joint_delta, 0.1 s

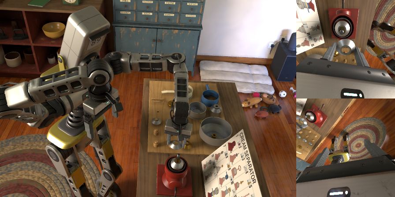R joints 158 35 -122 90 -39 105 -134, 354 -192 1330, 0 0 -100, 0 -100 0, 110. L joints 98 32 -101 91 -83 84 -11, 476 130 1014, 0 0 -100, -94 -35 0, 56. Torso joints 465. Base. Camera 840 -676 2036, -41 63 -66, 82 57 4

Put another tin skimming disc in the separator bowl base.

R500500500500501500501500 L484437504409498497473498 B500500500
